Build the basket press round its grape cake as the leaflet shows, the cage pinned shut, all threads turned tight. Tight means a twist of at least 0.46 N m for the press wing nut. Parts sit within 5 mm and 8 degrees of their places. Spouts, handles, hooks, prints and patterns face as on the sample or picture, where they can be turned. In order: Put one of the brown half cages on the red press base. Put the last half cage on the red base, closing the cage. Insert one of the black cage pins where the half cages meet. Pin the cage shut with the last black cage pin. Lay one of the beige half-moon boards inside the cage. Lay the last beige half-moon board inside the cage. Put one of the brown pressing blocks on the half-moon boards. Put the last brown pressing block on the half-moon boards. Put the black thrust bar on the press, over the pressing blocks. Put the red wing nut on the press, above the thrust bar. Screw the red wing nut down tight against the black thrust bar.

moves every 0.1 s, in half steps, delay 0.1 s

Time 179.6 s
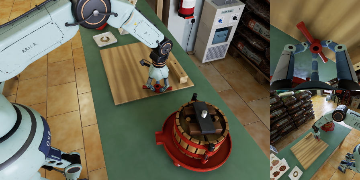C548 R523677413500600500592500539029t500479646i522513647m483510647e467556379

R500430500t500521489i471482482m527486482
R499400498t500523488i469481481m529485481
R501382494500498500500
R505382486500494500500i469481480
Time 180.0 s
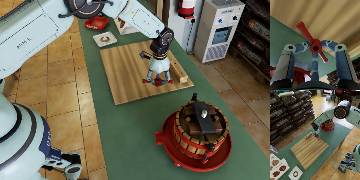C548 R523663413501600500592499539028t500479646i522513647m483510646e463546377

R516390461498484501500
R527406433498472501500
R538424413500464500500
R542438399500460500500
